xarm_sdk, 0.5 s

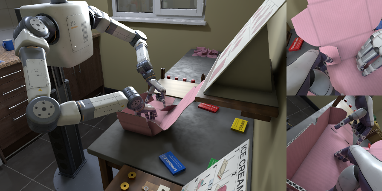R 461 -83 15, 8 1 -100, 17 99 2, 96, tips 15 -10 123, 21 102 125, 4 103 125, -12 103 122, -28 101 104. L 485 55 42, -5 -45 -89, -99 12 -1, 68, tips 15 10 124, 15 -102 125, 6 -44 75, -10 -40 66, -21 -39 60. Base. Camera 713 -860 602, -27 84 -47, 95 30 -2
right.set_servo_cartesian([460.8, -83.2, 14.9, 178.9, 4.3, 170.4])
right.set_gripper_position(850)
right.move_thumb(14.7, -9.5, 123.1)
right.move_index(20.9, 102.3, 125.4)
right.move_middle(3.8, 102.5, 124.6)
right.move_ring(-12.4, 103.0, 121.7)
right.move_little(-27.6, 101.5, 103.8)
left.set_servo_cartesian([484.7, 54.9, 42.2, -179.5, -27.1, -97.1])
left.set_gripper_position(598)
left.move_thumb(15.4, 9.5, 123.8)
left.move_index(15.4, -102.4, 124.8)
left.move_middle(6.0, -43.7, 74.6)
left.move_ring(-9.6, -39.8, 65.7)
left.move_little(-21.5, -39.0, 59.8)
base.move(0.0, 0.0, 0.0)

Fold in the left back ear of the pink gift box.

right.set_servo_cartesian([459.9, -84.9, 1.0, 179.7, 3.5, 170.5])
right.set_gripper_position(825)
right.move_thumb(15.7, -4.4, 124.2)
right.move_index(20.5, 102.2, 125.4)
right.move_middle(3.8, 105.5, 126.6)
right.move_ring(-12.5, 103.0, 121.6)
right.move_little(-27.5, 101.5, 104.2)
left.set_servo_cartesian([475.2, 27.3, 19.5, -179.9, -27.2, -97.2])
left.set_gripper_position(639)
left.move_thumb(15.1, 12.0, 123.0)
left.move_index(16.8, -109.8, 121.9)
left.move_middle(6.0, -43.8, 74.8)
left.move_ring(-9.6, -39.8, 65.5)
left.move_little(-21.1, -39.7, 59.9)
base.move(0.0, -0.2, 0.0)
